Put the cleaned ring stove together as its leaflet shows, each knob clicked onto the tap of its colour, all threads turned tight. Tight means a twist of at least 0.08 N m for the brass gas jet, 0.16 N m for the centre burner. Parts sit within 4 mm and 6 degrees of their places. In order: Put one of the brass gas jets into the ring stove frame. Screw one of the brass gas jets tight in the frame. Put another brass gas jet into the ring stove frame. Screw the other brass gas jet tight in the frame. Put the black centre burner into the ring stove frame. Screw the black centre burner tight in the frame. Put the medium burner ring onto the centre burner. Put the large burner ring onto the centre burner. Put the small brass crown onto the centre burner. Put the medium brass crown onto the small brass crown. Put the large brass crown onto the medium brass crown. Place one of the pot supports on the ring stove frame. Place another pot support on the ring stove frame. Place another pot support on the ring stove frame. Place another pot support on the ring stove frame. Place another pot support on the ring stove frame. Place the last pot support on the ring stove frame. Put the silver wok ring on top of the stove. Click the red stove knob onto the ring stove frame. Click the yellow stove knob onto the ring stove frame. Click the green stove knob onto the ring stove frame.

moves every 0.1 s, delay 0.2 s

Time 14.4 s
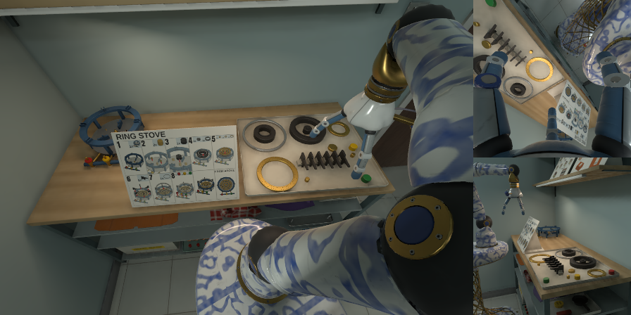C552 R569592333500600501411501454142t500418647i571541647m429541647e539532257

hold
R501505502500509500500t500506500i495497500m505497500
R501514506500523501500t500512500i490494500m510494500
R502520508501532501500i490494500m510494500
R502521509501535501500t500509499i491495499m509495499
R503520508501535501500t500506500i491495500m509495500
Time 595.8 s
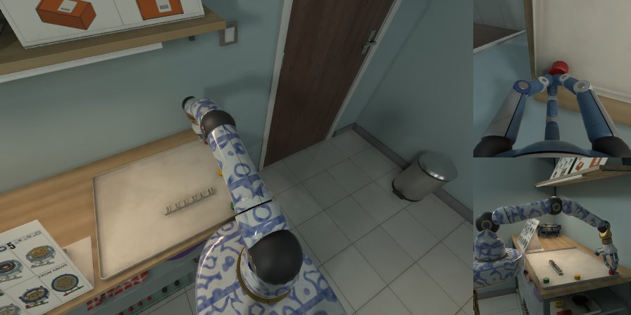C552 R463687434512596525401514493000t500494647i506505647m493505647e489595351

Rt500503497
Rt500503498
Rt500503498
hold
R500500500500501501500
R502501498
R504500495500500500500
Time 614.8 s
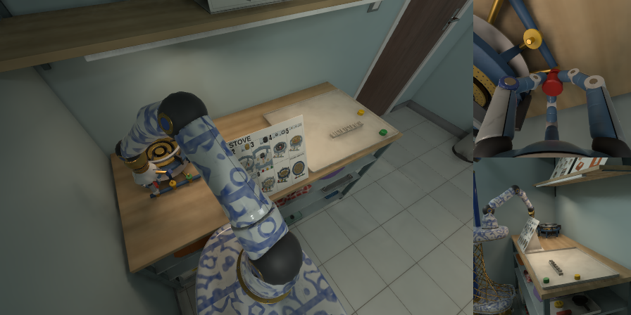C552 R416680355497600507449505414025t500482645i518508644m479511645e475565328

R500494500t500517491m528485484
R500494500
R500495500
R500497500
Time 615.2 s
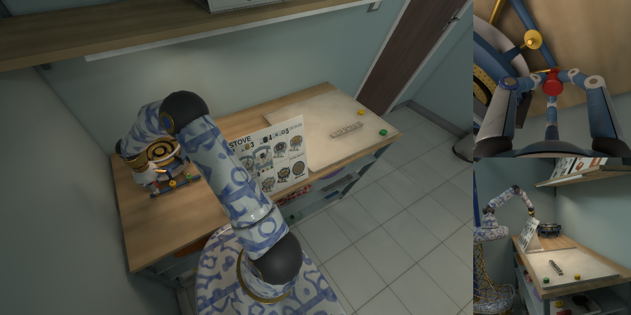C552 R416679355497600506449504414025t500482645i518508644m480511645e476564328

R500498500
hold
hold
hold
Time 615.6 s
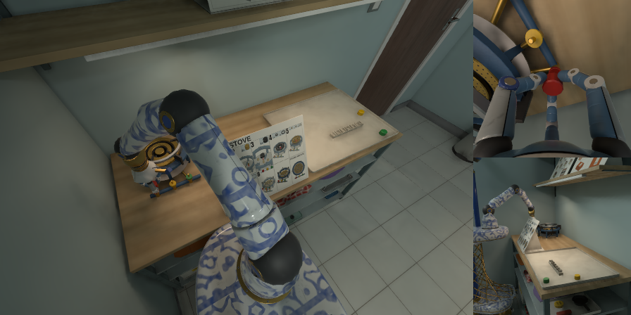C552 R416677355497600506449504414025t500482645i518508644m480511646e477564328

R499500499
R497501498
R497502498
R499503499t500516492i476490486m528484483
R500504500
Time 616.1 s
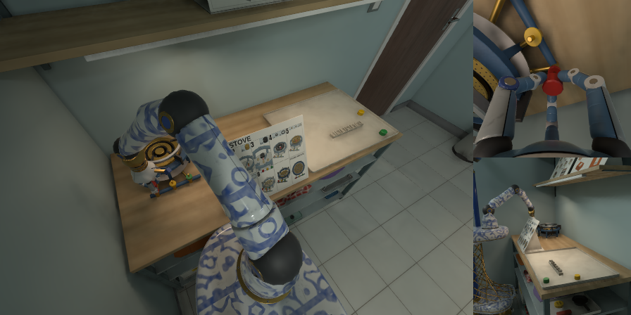C552 R415678355497600506450504414025t500482645i518508644m480511646e476564327

R500505500
R500505500
R501505500
R501505500
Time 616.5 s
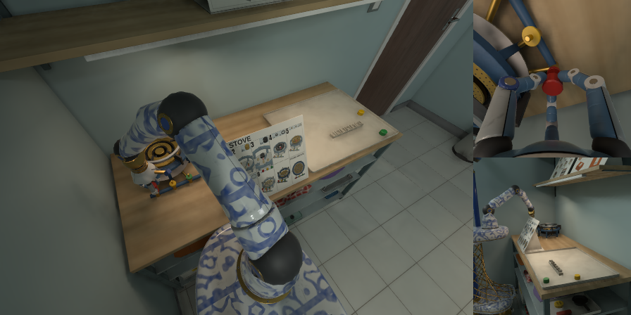C552 R415680355498600506450504414025t500482645i518509644m480511646e475566328

R500505500
R500505500
R500505500
R500506500
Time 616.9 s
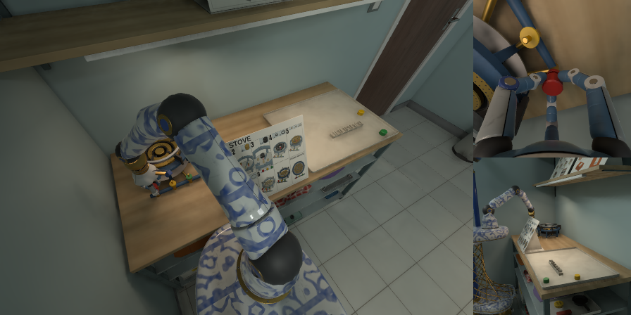C552 R415682355497600506449504414025t500482645i518509644m480511646e475567328

R500506500
R500506500
R500508500
R500509500
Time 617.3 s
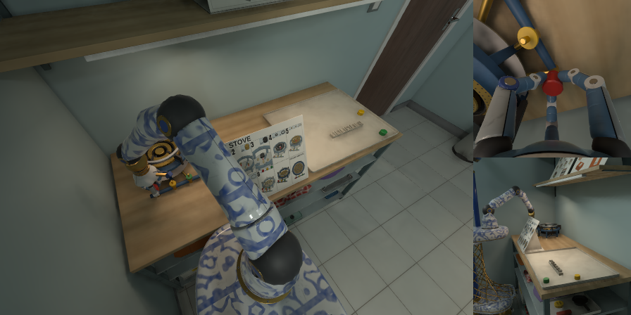C552 R415684355497600506449504414025t500482645i518508644m480511645e474568329

R500511500
R500511500t500518491i477489487m527486485
R499500501
R500500501
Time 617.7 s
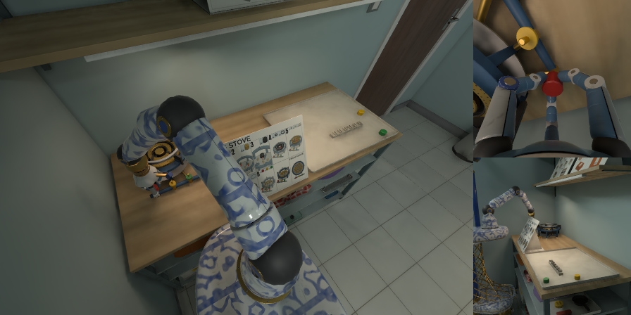C552 R415684355497600506449504414025t500482645i518508644m480511645e473568329

hold
hold
hold
hold
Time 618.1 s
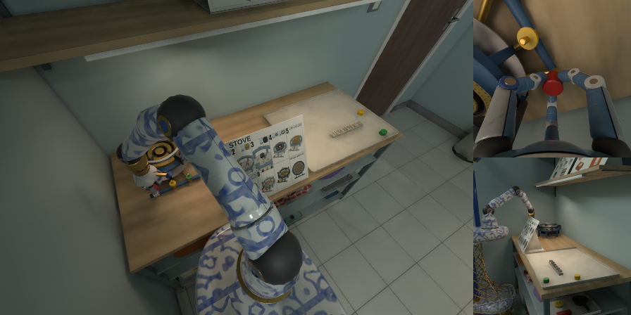C552 R415684355497600506449504414025t500482645i518508644m480511646e474568329

R500500500
R500499499
R500498499
hold
R500498500
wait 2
Rt500509496i487494494m514492494
R500497500500501500500t500500499i499500500m501500500
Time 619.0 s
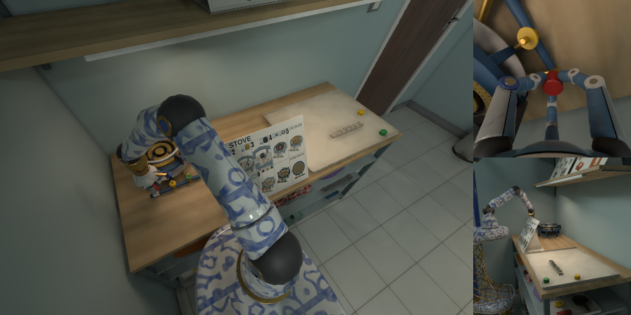C552 R415683354497600506449504414025t500482645i518508644m480511646e474567328

Rt500499500i501500500m499500500
R500497500t500499500i501501500m499501500
R501497500t500499500i501501499m499501499
R501496499500501500500t500498499i501501499m498501499
R500494499t500493500i504504500m496502499
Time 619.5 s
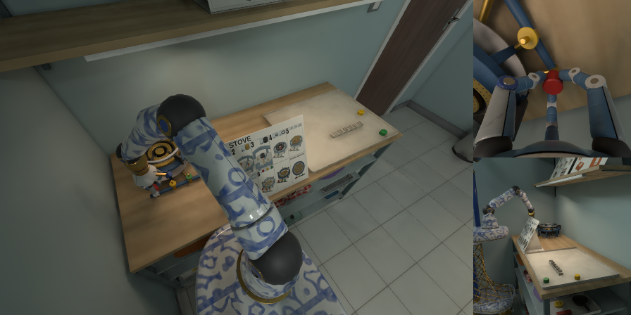C552 R415683354497600506449504414030t500479646i521510645m478512647e474567328

R500490500t500491501i504504501m496503500
R500487500t500493502m497502501
R500486500t500497501i502502501m500501501
R500491500i501501501
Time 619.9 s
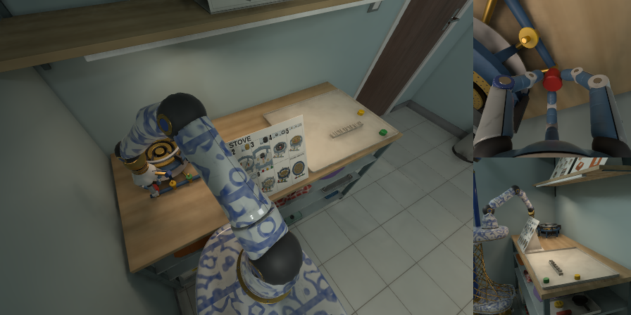C552 R415679354497600506448504415041t500472646i524513645m474515646e476565327

hold
hold
hold
R500488500t500499500i501501500m499500500
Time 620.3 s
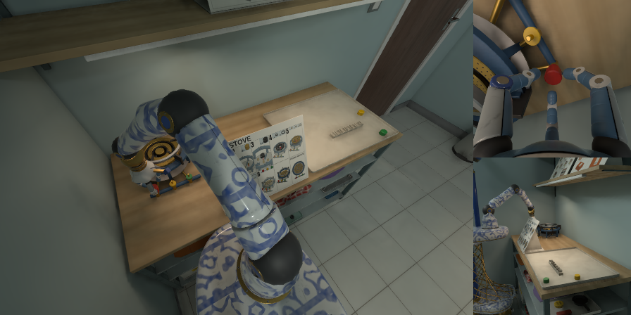C552 R415676354497600506448504415043t500470647i526514646m474515647e476563327

R500476500
R501466501
R504462503
R512461511
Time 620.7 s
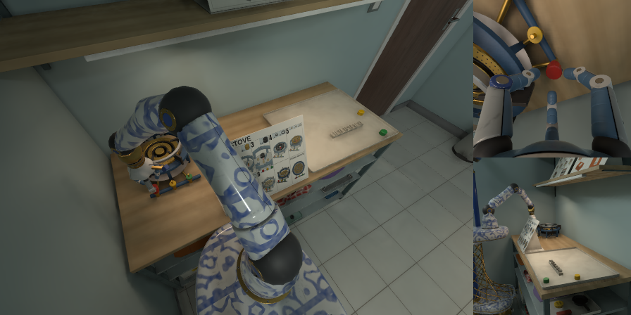C552 R415668355497600506448504415045t500469647i526515646m473515647e479559325

R522465520
R530475528
R536486533
R539495536
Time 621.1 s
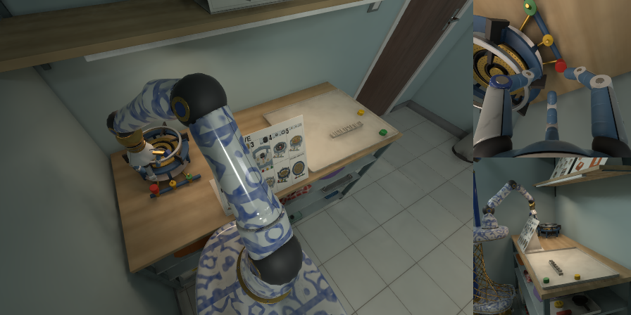C552 R423654362497600506448504415045t500469647i527515646m473515647e488552324

R539500536
R539502535
R539502535
R538504535
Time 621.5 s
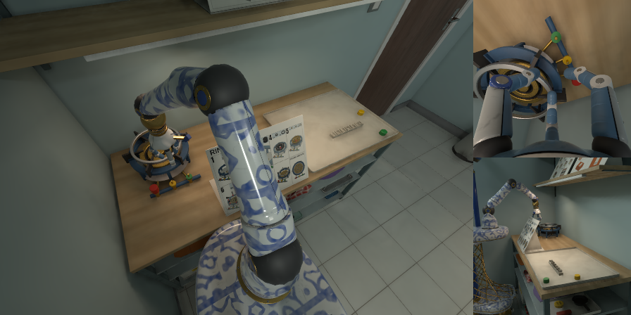C552 R439653377497600506448504415045t500469647i527515646m473515647e497552329

R538507534
R534511530
R528515525
R518520517
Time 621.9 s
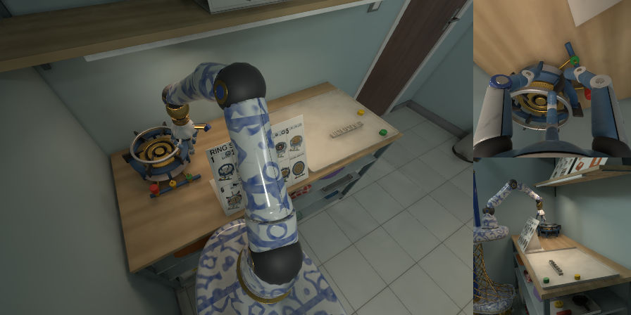C552 R455656390498600506448504415045t500469647i527515646m473515647e505554334

R509523509
R503520503
R501515500
R500507499
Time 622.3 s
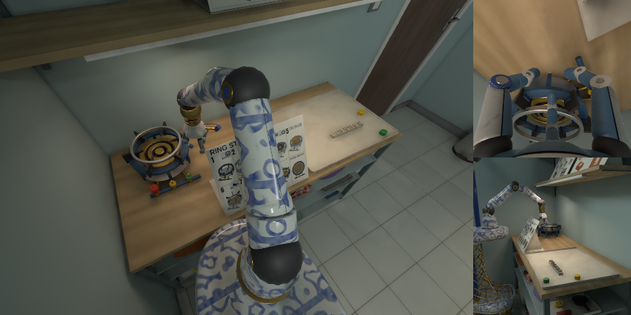C552 R460665395498600506448504415045t500469647i527515646m473515647e506559339

R500503499
hold
hold
hold
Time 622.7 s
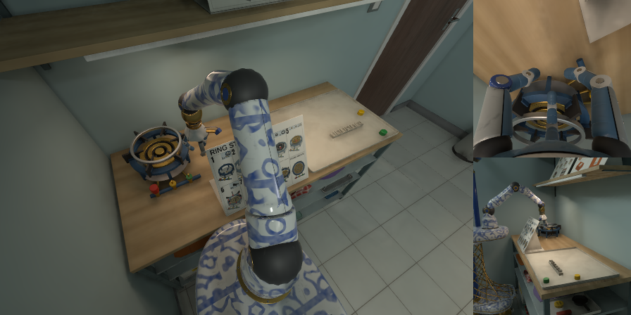C552 R460667395498600506448504415045t500469647i527515646m473515647e506560339

B500499500
B500495500
B500489500
B500484500
B500478500
B500473500
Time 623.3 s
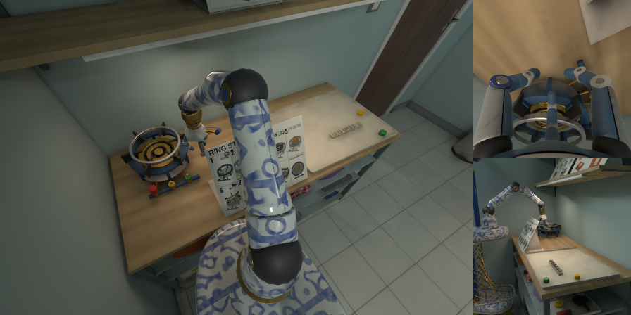C552 R460667395498600506448504415045t500469647i527515646m473515647e507560340

B500467500
B500462500
B500457500
B500453500
